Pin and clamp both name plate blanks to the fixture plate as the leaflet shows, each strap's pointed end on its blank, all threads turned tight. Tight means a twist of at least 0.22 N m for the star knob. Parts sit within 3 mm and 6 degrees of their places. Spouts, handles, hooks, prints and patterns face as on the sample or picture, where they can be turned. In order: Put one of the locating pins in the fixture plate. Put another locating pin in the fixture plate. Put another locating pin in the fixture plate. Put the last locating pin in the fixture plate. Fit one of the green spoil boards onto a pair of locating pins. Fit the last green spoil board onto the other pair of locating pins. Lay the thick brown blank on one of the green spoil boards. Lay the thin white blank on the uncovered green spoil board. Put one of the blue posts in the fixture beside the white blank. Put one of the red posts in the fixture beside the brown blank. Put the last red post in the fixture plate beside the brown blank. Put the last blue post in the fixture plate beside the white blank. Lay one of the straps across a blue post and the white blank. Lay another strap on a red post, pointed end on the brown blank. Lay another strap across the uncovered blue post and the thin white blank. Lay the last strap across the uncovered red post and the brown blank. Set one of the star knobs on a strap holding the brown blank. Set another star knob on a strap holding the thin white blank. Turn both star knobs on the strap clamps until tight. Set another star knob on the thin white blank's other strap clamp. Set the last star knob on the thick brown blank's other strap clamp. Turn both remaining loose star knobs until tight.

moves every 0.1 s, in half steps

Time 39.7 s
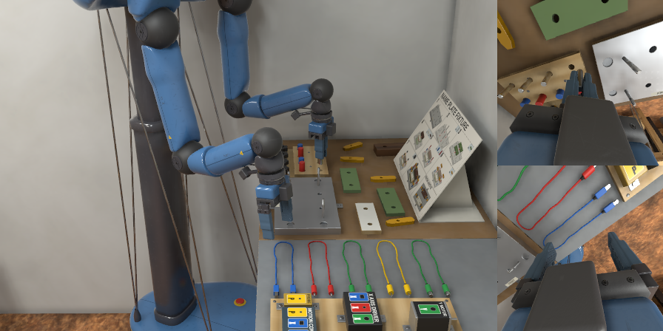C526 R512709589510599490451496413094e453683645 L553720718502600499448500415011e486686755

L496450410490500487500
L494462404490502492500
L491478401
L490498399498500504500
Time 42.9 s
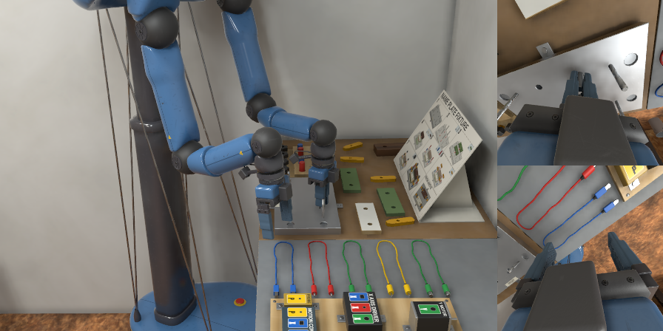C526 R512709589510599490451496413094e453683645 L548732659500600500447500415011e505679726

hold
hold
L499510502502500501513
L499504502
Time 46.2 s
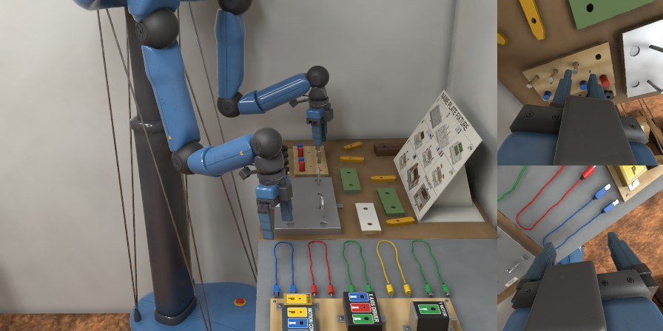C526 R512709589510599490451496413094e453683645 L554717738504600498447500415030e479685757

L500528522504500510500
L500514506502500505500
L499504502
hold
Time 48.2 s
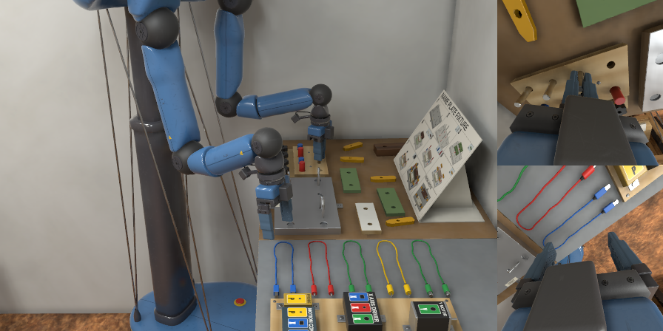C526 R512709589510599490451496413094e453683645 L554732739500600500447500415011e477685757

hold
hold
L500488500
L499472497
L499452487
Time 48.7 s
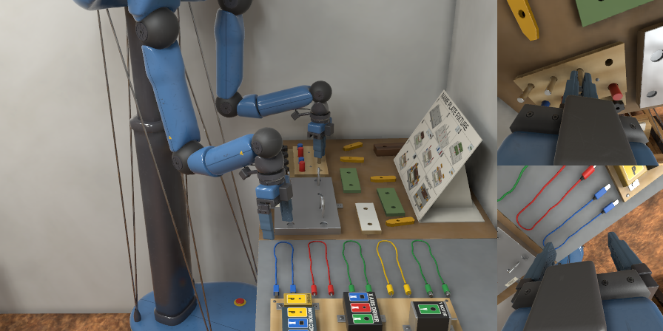C526 R512709589510599490451496413094e453683645 L554728739500600500447500415011e478685757

L499438471
L496438446498500495500
L494444424494500489500
L493454411492500488500
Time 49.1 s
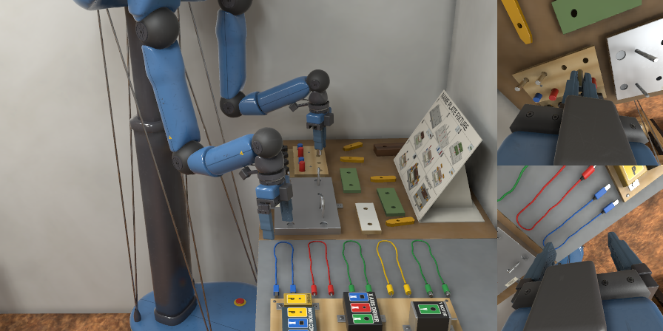C526 R512709589510599490451496413094e453683645 L553716726506600498447501415011e481685757

L493460406491500490500
L493466402489502491500
L493470402490502494500
L491486401
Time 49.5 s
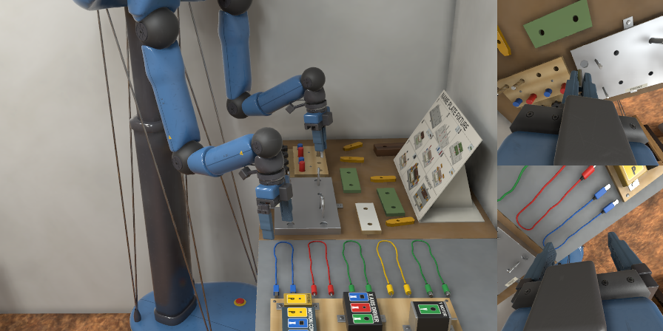C526 R512709589510599490451496413094e453683645 L552709705512599492447499415011e487686755

L490506403498500504500
L490530409504500512500
L490550420510500517500
L490562440512500513500
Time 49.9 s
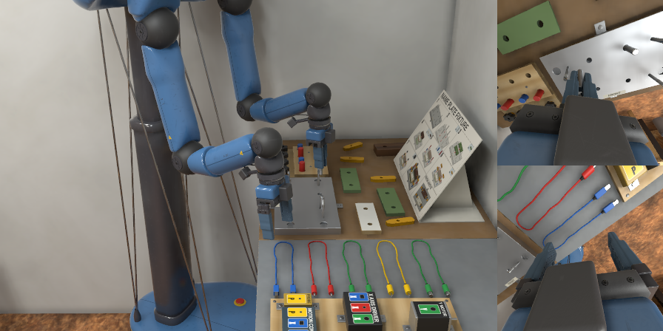C526 R512709589510599490451496413094e453683645 L549716686503600497447499415011e496684745

L491564458510500508500
L497552477505500504500
L499534493
L498516499
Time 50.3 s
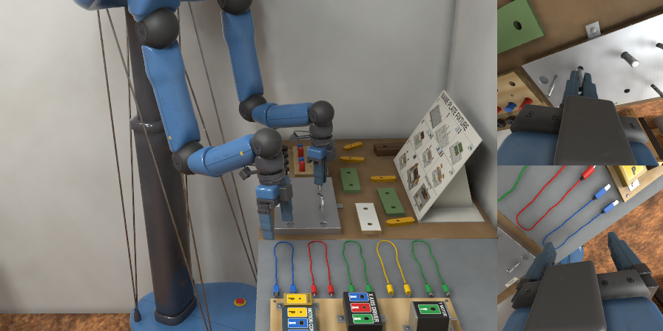C526 R512709589510599490451496413094e453683645 L549726682500600501447501415011e498684741

L499504502
hold
hold
L500500500
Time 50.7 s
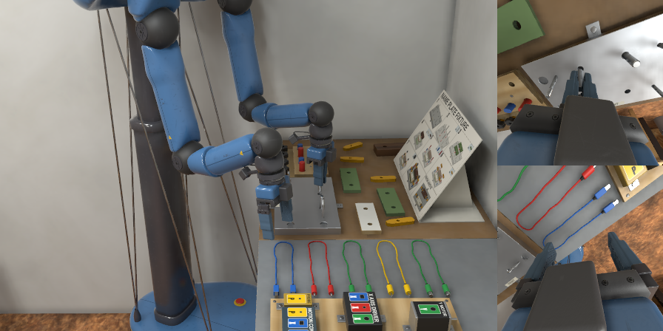C526 R512710589510599490451496413094e453683645 L549726682500600501447501415011e498684741

L500504500499500502500
L500508500
L500510500
L500510500
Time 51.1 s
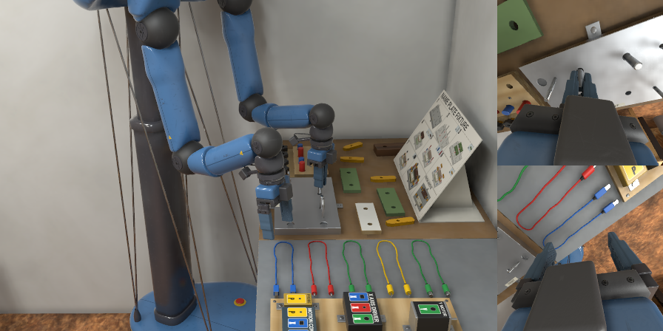C526 R512709589510599490451496413094e453683645 L549728682499600500447500415011e498684741

L497508501
L497508501
L500510500
L500510500
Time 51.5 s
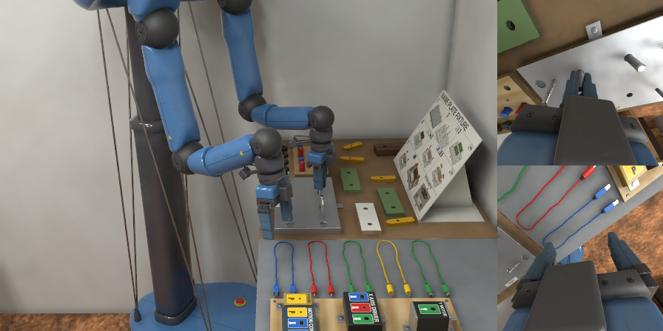C526 R512709589510599490451496413094e453683645 L549730682499600500447500415011e498684742

L500512500
L500512500
L500514500
L500516500
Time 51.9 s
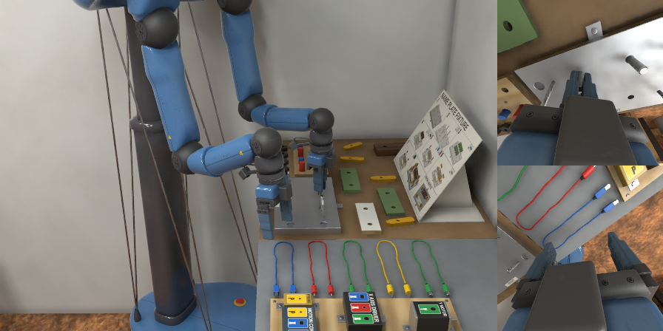C526 R512709589510599490451496413094e453683645 L549732682500600500447500415011e498684742

L499516502
L499516502
hold
hold
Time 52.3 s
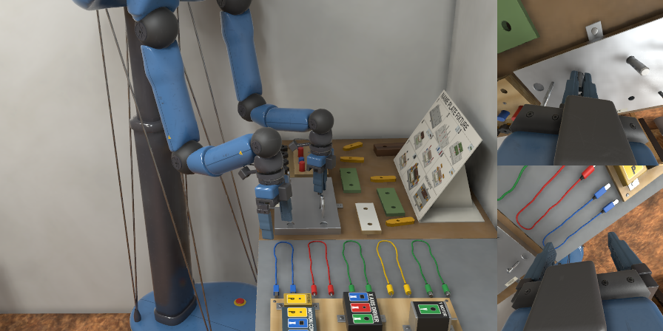C526 R512709589510599490451496413094e453683645 L549733682500600500447500415011e498684742

hold
L500510500501500503513
L499504502
hold
L500502500
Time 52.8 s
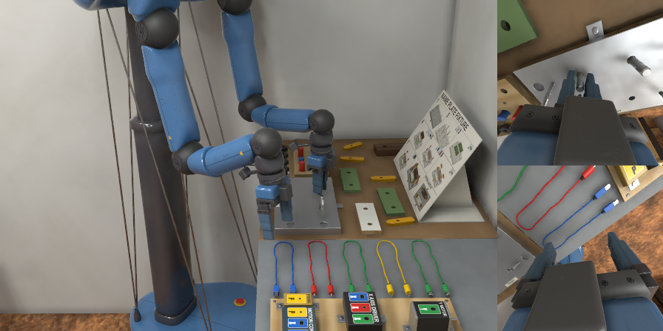C526 R512710589510599490451496413094e453683645 L549733682499600501447500415024e498684742

hold
hold
hold
hold
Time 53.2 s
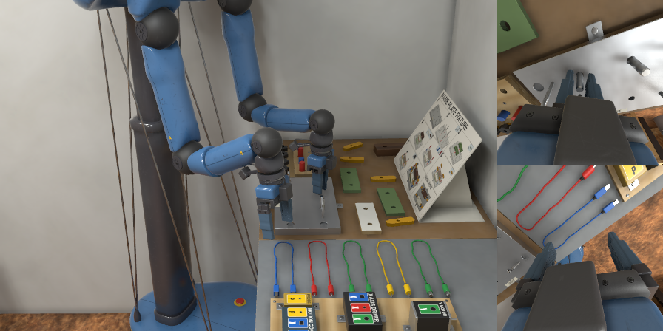C526 R512709589510599490451496413094e453683645 L549733682499600501447500415024e498684742

hold
L500488500
L499472502
L499450502
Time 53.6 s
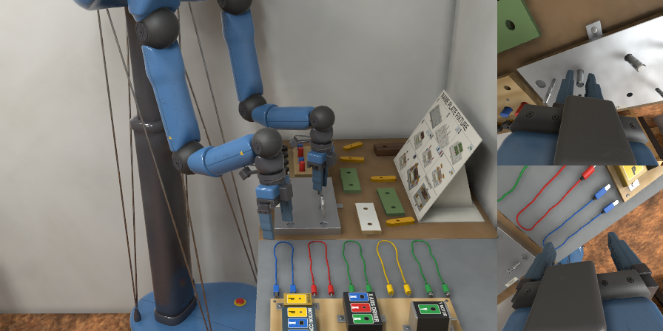C526 R512709589510599490451496413094e453683645 L549729682499600500447500415024e498684742

L502432505498500499506
L502436520495500496500
L506450539494500493500
L508474566496500494500
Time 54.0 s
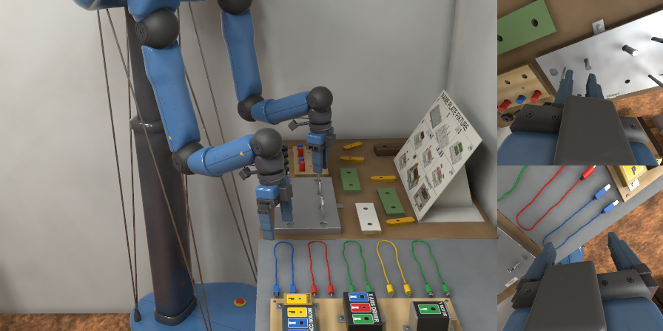C526 R512710589510599490451497413094e453683645 L550716688502600497447499415030e497684744

L508492586
L507502598501500498500
L508504601
L508508601
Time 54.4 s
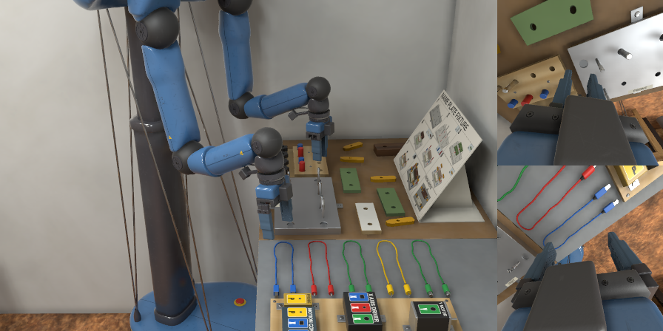C526 R512709589510599490451496413094e453683645 L551716709504600496447499415030e489685753

L508508601504500502500
L508508601506500502500
L510508601
L510510601504500502500
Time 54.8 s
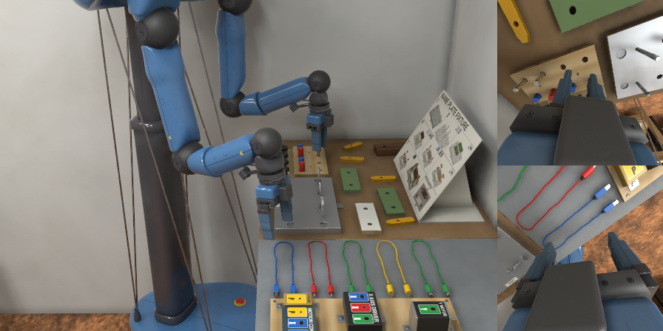C526 R512709589510599490451497413094e453683645 L553718731502600498447499415030e481685757

L508508601504500502500
L507508594503500503500
L507508583
L505506561
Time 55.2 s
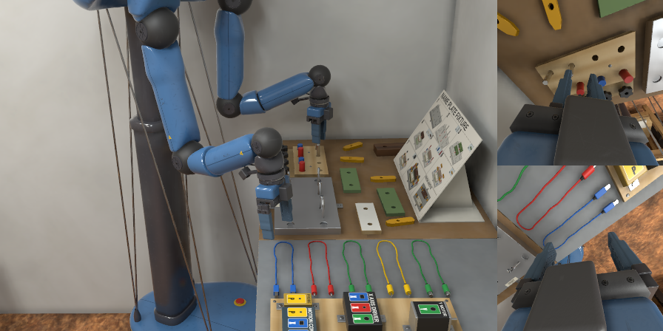C526 R512709589510599490451496413094e453683645 L555720750500600499447499415030e478685756

L504504538504500502500
L501502518
hold
hold
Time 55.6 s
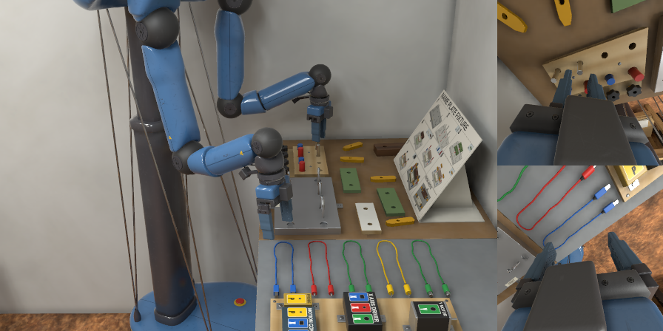C526 R512709589510599490451496413094e453683645 L555720754500600500447500415030e479685755

L500512500
L500528500
L500544500
L500552500
